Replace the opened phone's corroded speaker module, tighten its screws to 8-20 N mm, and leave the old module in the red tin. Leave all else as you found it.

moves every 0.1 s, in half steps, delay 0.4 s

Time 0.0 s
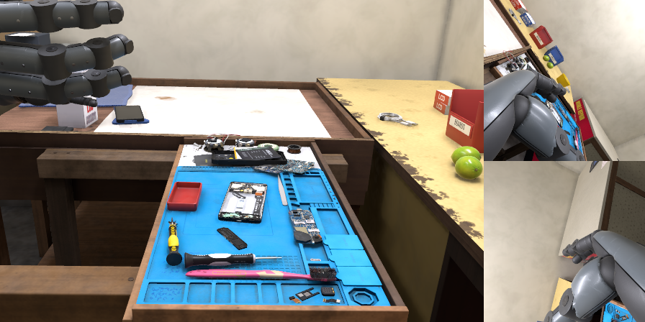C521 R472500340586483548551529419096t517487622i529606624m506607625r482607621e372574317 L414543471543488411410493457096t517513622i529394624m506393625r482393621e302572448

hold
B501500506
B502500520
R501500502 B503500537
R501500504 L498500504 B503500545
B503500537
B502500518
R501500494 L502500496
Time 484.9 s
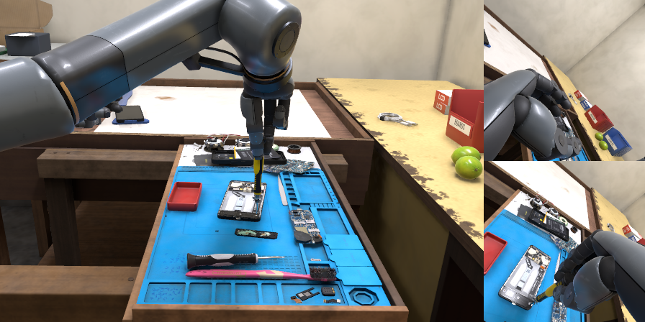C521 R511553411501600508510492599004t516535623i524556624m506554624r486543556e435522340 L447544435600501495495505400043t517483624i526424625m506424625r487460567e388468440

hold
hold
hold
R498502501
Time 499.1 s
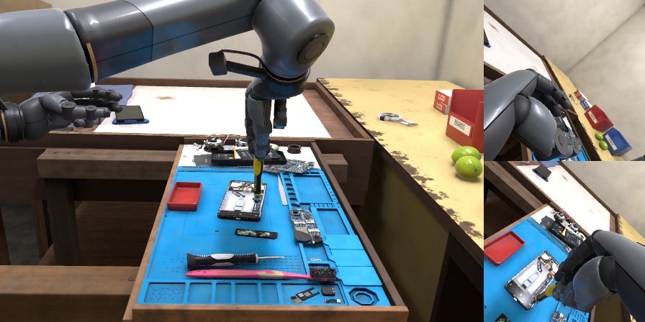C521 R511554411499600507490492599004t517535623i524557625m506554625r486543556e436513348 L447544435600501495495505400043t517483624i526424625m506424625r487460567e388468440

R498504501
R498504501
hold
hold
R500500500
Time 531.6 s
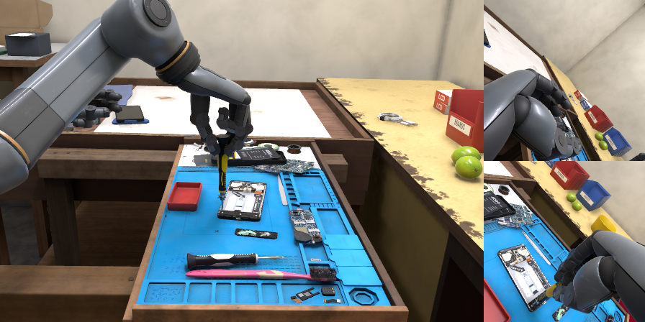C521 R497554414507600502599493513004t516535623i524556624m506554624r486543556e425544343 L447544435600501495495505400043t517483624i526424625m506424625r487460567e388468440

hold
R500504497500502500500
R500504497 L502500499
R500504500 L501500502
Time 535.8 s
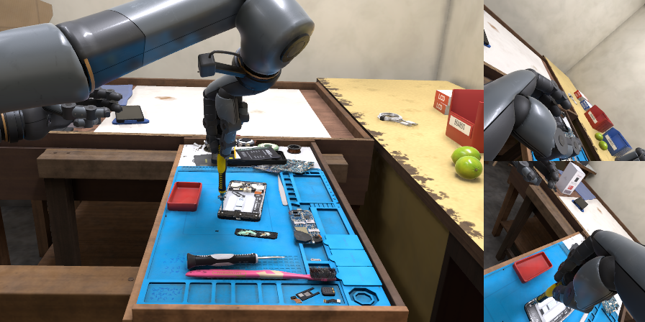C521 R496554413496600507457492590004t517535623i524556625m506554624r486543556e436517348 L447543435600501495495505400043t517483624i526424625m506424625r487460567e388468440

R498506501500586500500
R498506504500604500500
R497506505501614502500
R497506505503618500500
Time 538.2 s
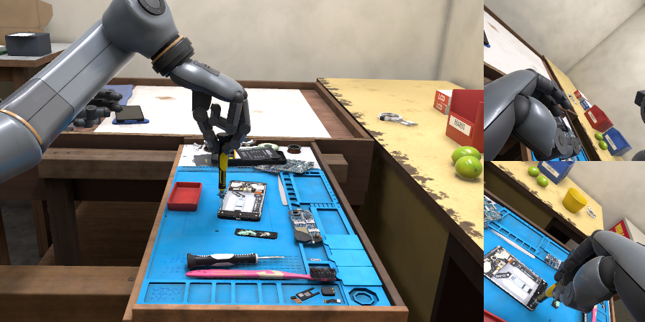C521 R496554414507600501598493518004t517535623i524556625m506554625r486543556e425544340 L447543435600501495495505400043t517483624i526424625m506424625r487460567e388468440

R502498496501382502500
R503496498503384500500
R503496500503400500500
R503496500503418500500
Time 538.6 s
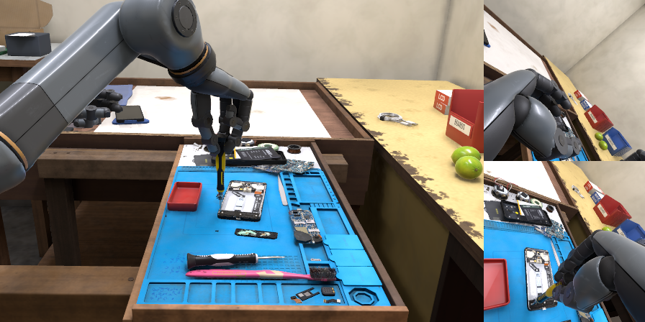C521 R496554413503600505550494587004t517535623i524556625m506554625r486543556e428540329 L447543435600501495495505400043t517483624i526424625m506424625r487460567e388468440

R501498502500428500500
R500496500500450500500
R500496500500478500500
R500500497
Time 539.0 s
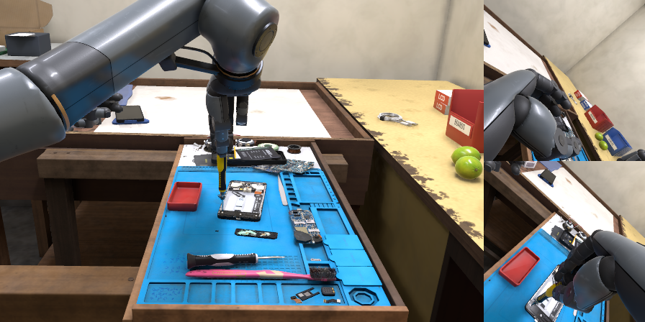C521 R496554413498600507478493597004t517535623i524556625m506554625r486543556e435526338 L447544435600501495495505400043t517483624i526424625m506424625r487460567e388468440

hold
R500500497 L500500497
R502502499
R500504500 L498500501
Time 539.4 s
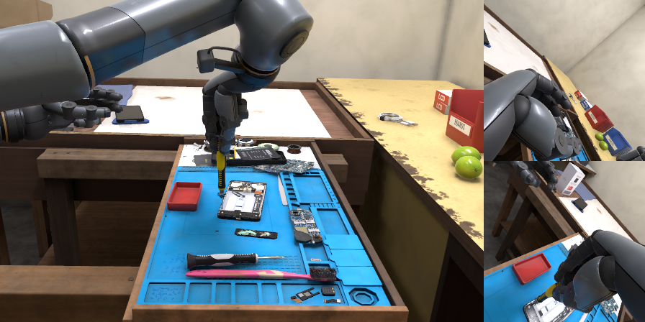C521 R496553413496600507456492590004t517535623i524556625m506554625r486543556e436517347 L447544435600501495495505400043t517483624i526424625m506424625r487460567e388468440

R497504500
hold
R500500500
hold
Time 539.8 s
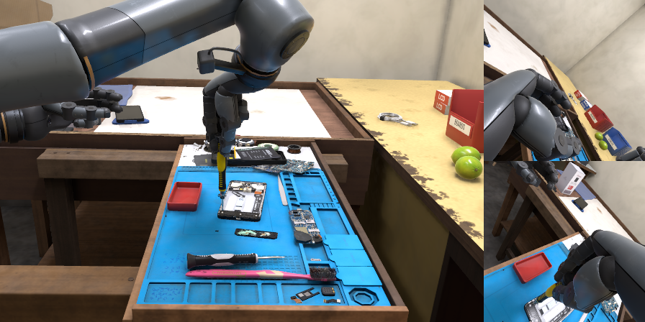C521 R496554413496600507457493590004t517535623i524556625m506554625r486543556e436517347 L447544435600501495495505400043t517483624i526424625m506424625r487460567e388468440

Rt500511497i500493497m500496498
hold
hold
hold
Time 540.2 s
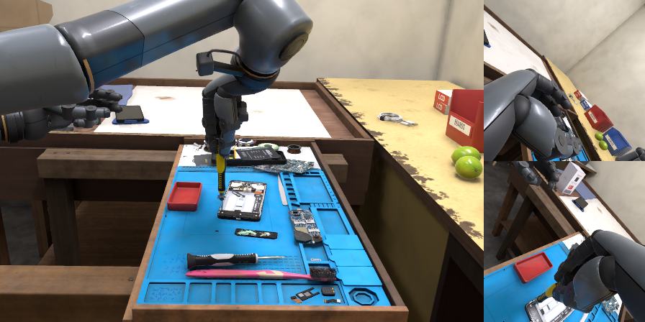C521 R496554413496600507457493590004t517535623i524556625m506554625r486543556e436518346 L447544435600501495495505400043t517483624i526424625m506424625r487460567e388468440

R500502500
R500504500
R500504500
R500504500
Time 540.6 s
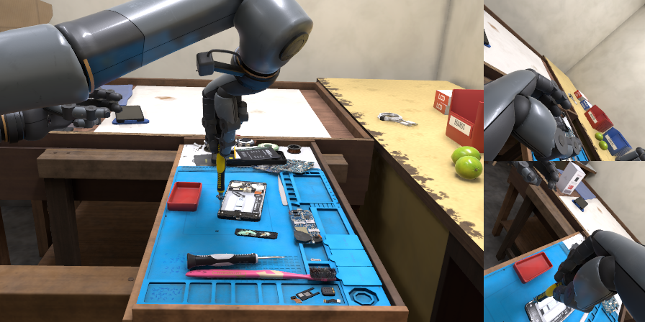C521 R496554413496600507457493590004t516535623i524556625m506554625r486543556e436518346 L447544435600501495495505400043t517483624i526424625m506424625r487460567e388468440

hold
hold
R500498500
R500496500
R502496499
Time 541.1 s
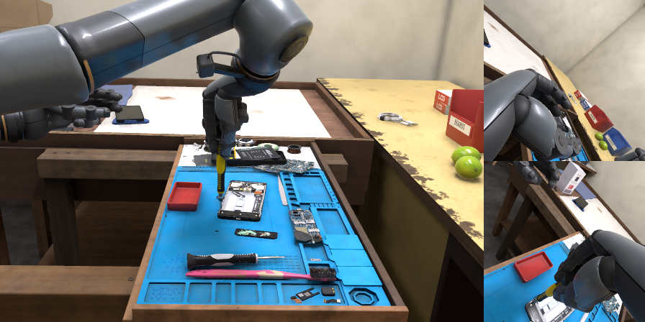C521 R496555413497600507457493590004t516535623i524556624m506554625r486543556e436518347 L447544435600501495495505400043t517483624i526424625m506424625r487460567e388468440

hold
R500498500
hold
hold
R501500502
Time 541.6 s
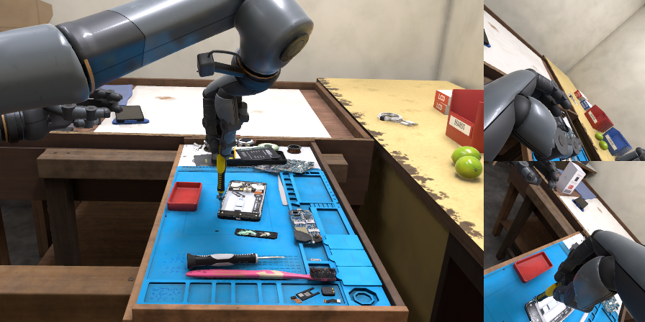C521 R496554413496600507457493590004t516535623i524556624m506554625r486543556e436517347 L447544435600501495495505400043t517483624i526424625m506424625r487460567e388468440

Rt502511497
hold
R500498500
hold
hold
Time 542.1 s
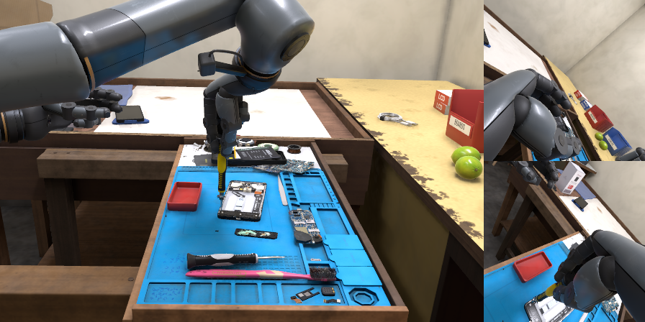C521 R497554413496600507457493590004t516535623i524556624m506554625r486543556e436517347 L447544435600501495495505400043t517483624i526424625m506424625r487460567e388468440

R502500499
hold
hold
hold
R500500500
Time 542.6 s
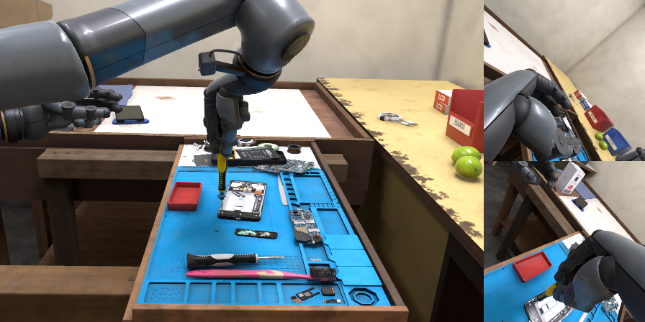C521 R497554413496600507457493590004t516535624i524556625m506554625r486543556e436517347 L447544435600501495495505400043t517483624i526424625m506424625r487460567e388468440

hold
R500504500
R500506500
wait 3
R500504500500528500500
R498504501500554500500
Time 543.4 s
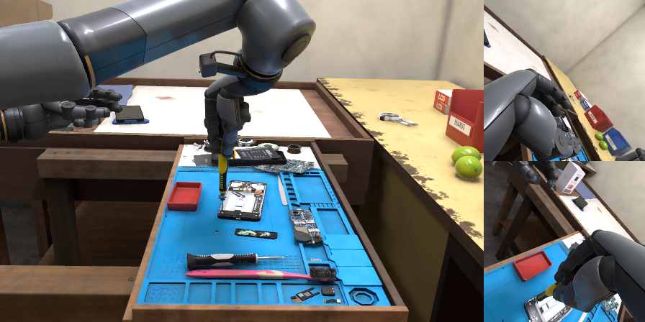C521 R497554413497600507457493590004t516535624i524556624m506554625r486543556e436517348 L447543435600501495495505400043t517483624i526424625m506424625r487460567e388468440

R496504498501564502500
R496506498501576502500
R496506501500598500500
R495506504500612500500
R495506504501618502500
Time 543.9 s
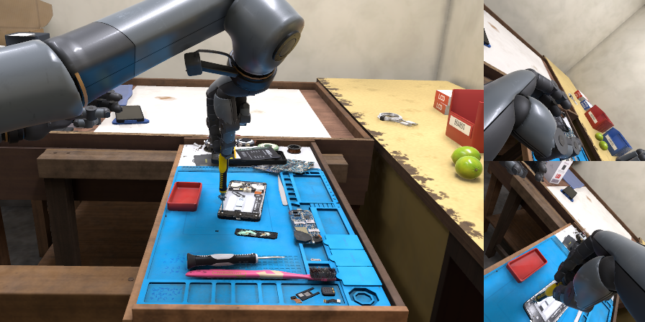C521 R497554413499600507480493598004t516535624i524556624m506554625r486543556e434528337 L447544435600501495495505400043t517483624i526424625m506424625r487460567e388468440

R497506505503618500500
R498506507502618499500
R499506506500618500500
R500504503500620500500
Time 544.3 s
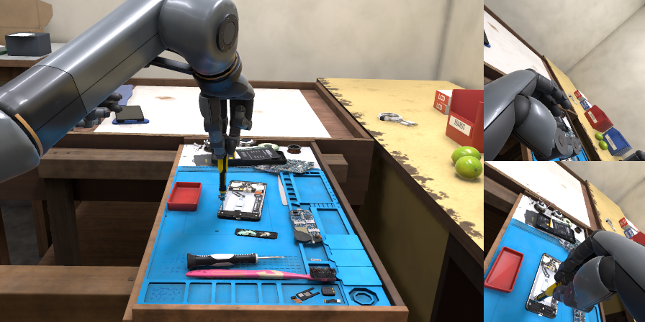C521 R496554413503600506550494586004t516535624i524556624m506554625r486543556e428540327 L447543435600501495495505400043t517483624i526424625m506424625r487460567e388468440

R501504502500620500500
R504504502500618500500
R503504500499598498500
R500504500496552498500
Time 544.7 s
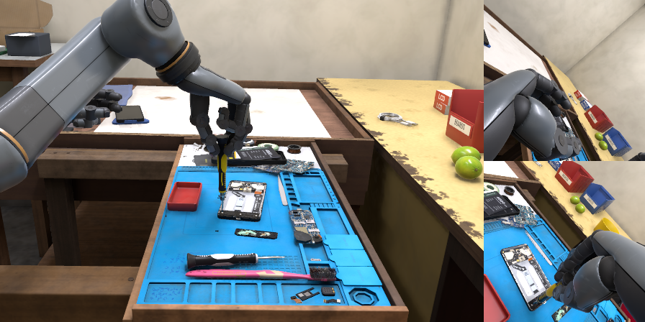C521 R496554414506600502598493517004t516535624i524556624m506554625r486543556e426543340 L447543435600501495495505400043t517483624i526424625m506424625r487460567e388468440

R499504498497516500500
hold
R500504497
R502502499
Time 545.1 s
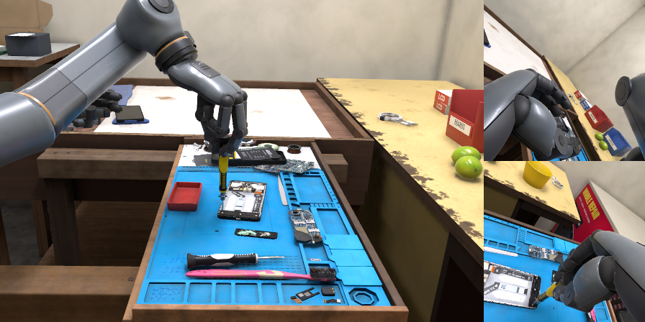C521 R497554414506600497584493446004t516535624i524556624m506554625r486543556e424537359 L447544435600501495495505400043t517483624i526424625m506424625r487460567e388468440

R500496500
R500492500500492500500
R499492498502452499500
R496496495500408500500e510540403
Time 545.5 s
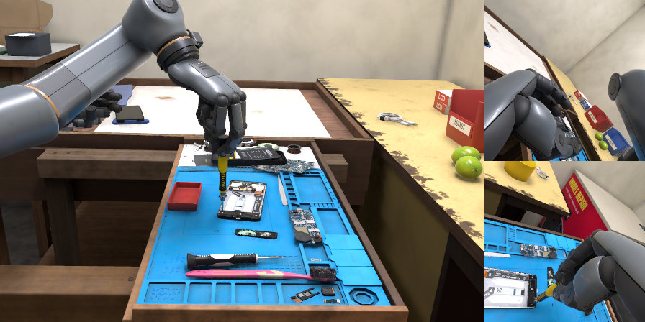C521 R497554414506600496582492444004t516535624i524556624m506554625r486543556e424537359 L447544435600501495495505400043t517483624i526424625m506424625r487460567e388468440

R494500492500388500500
R495500494500382500500t502511496
R496500495500382500500
R498498497500380500500
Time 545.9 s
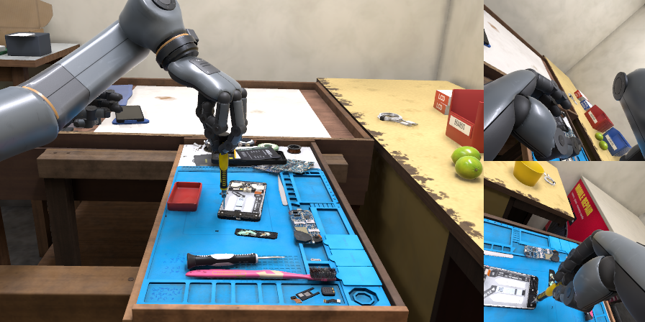C521 R497553414507600498593493465004t516535624i524556625m506554625r486543556e425541349 L447544435600501495495505400043t517483624i526424625m506424625r487460567e388468440

R500498497500382500500
R502498496503382500500
R503498498503382500500
R503496500503384500500
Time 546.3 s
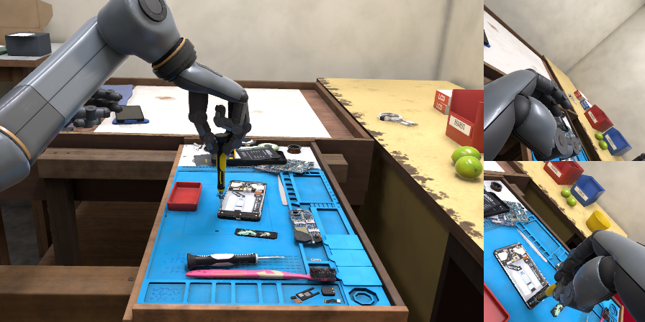C521 R496554413506600503587494548004t517535623i524556625m506554625r486543556e426543330 L447544435600501495495505400043t517483624i526424625m506424625r487460567e388468440

R501496502501400502500
R502496503501418502500
R502496503500428500500
R500496503500450500500
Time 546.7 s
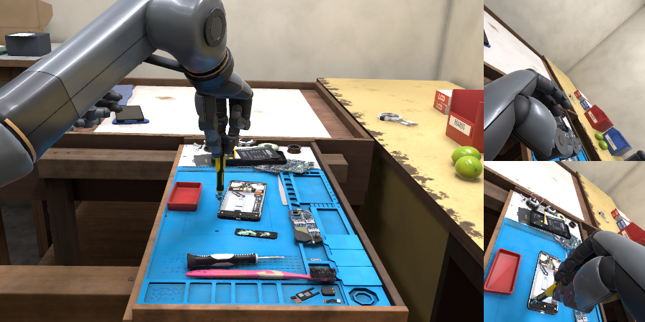C521 R496554413501600506520494598004t517535623i524556625m506554625r486543556e432533330 L447544435600501495495505400043t517483624i526424625m506424625r487460567e388468440

R498498501500478500500
hold
R502500496
hold
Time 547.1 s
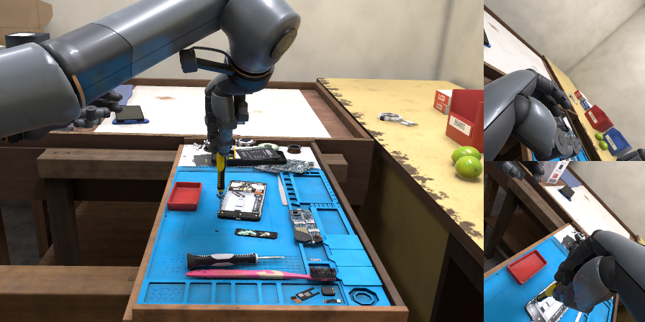C521 R496553413496600507461492592004t517535623i524556625m506554625r486543556e436518346 L447544435600501495495505400043t517483624i526424625m506424625r487460567e388468440

R502502499 L500500500
R504504499
hold
hold
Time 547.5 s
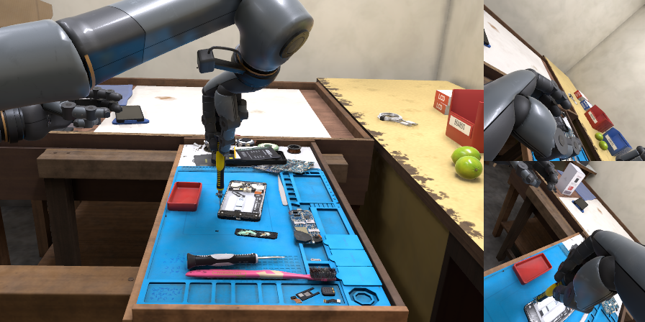C521 R496553413496600506457492590004t517535623i524556625m506554625r486543556e436517347 L447544435600501495495505400043t517483624i526424625m506424625r487460567e388468440

hold
hold
hold
hold
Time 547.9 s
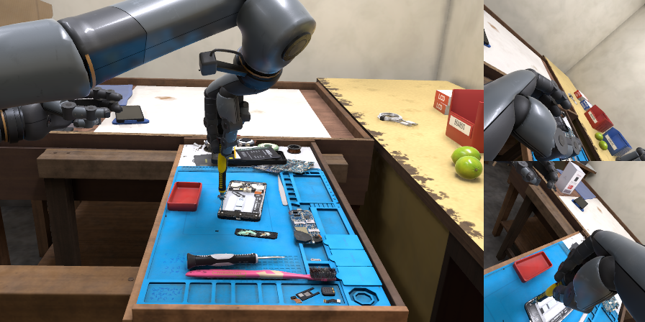C521 R497554413496600506457493590004t517535623i524556625m506554625r486543556e436516347 L447544435600501495495505400043t517483624i526424625m506424625r487460567e388468440

R501500502
R500500503
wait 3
R499500498
hold
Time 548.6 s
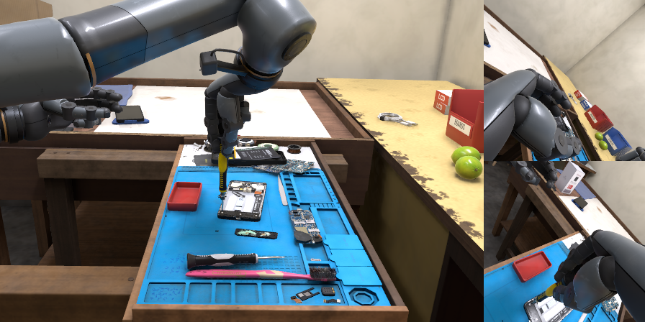C521 R497554413496600506457493590004t517535623i524556625m506554625r486543556e436516348 L447544435600501495495505400043t517483624i526424625m506424625r487460567e388468440

hold
hold
hold
R500500500
R500504500
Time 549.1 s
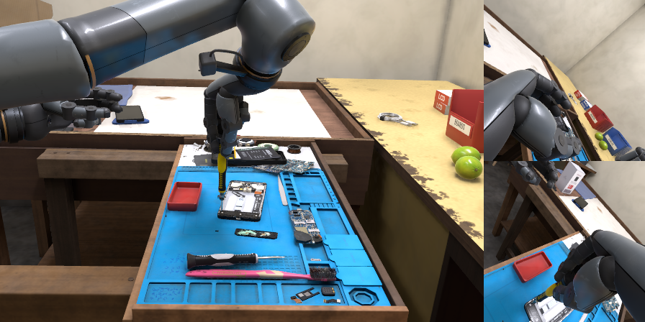C521 R497554413496600506457493590004t517535623i524556625m506554625r486543556e436516347 L447544435600501495495505400043t517483624i526424625m506424625r487460567e388468440

R500504500
R500504500
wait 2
R500504500500528500500
R498504501500556500500
R498504497500566500500
R496506498500578500500
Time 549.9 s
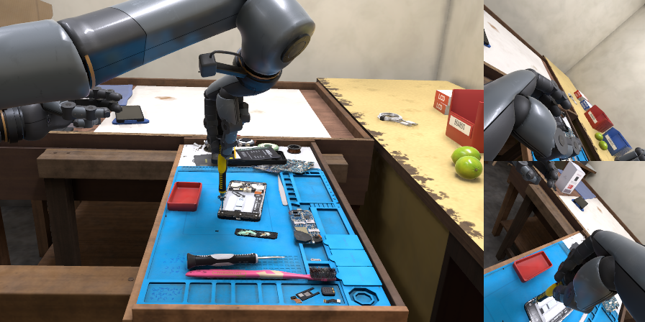C521 R497554413496600506457493590004t517535623i524556625m506554624r486543556e436516348 L447544435600501495495505400043t517483624i526424625m506424625r487460567e388468440

R497506502500600500500
R494506505501614502500
R494506505503618500500
R497506505502618499500
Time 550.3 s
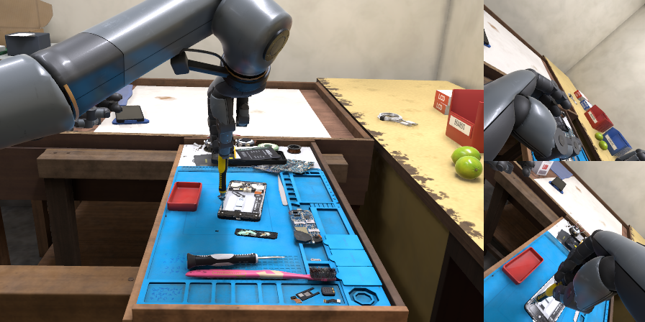C521 R497554413499600507494493600004t517535623i524556624m506554624r486543556e433531332 L447544435600501495495505400043t517483624i526424625m506424625r487460567e388468440

R499506506502618499500
R501504504500618500500
R502504503500620500500
R502504503500620500500
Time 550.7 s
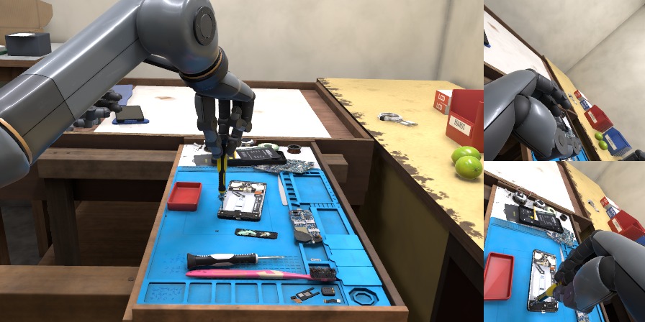C521 R496555413504600505569493572004t517535623i524556624m506554624r486543556e427541328 L447544435600501495495505400043t517483624i526424625m506424625r487460567e388468440

R502504503499618498500
R501504502499594498500
R498504501497546500500
hold
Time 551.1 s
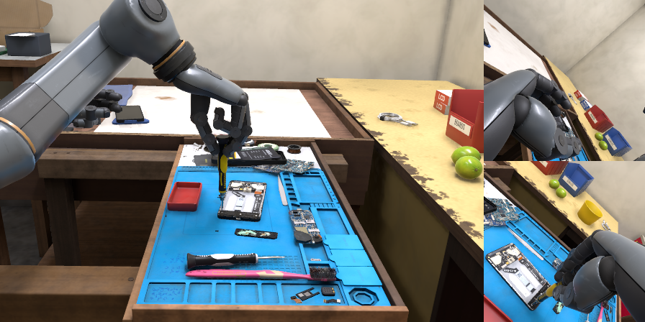C521 R497555414507600501600493493004t517535623i524556624m506554624r486543556e426541346 L447544435600501495495505400043t517483624i526424625m506424625r487460567e388468440

R500504497500502500500
R500504497
hold
R498504501
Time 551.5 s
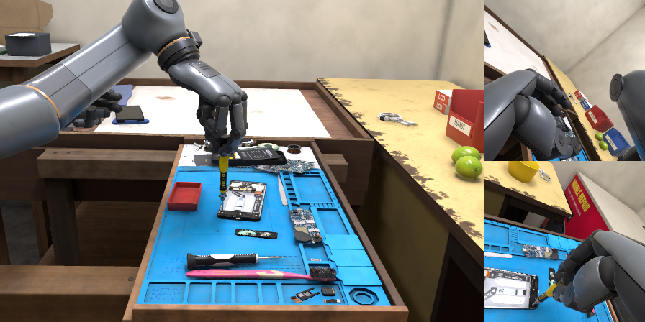C521 R497555414506600496583493444004t517535623i524556624m506554624r486543556e425536359 L447544435600501495495505400043t517483624i526424625m506424625r487460567e388468440

R500502500
R500496500
R500492500500490500500
R500492500500448500500
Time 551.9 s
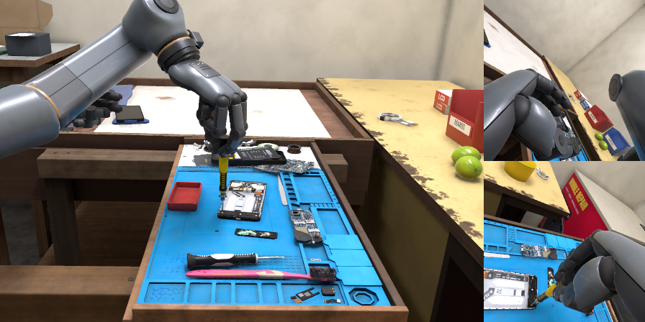C521 R497555414507600496582492444004t517535623i524556624m506554624r486543556e425536358 L447544435600501495495505400043t517483624i526424625m506424625r487460567e388468440

R498496497500406500500e509538401
R497500492500386500500
R495500494500382500500
R498500497500380500500
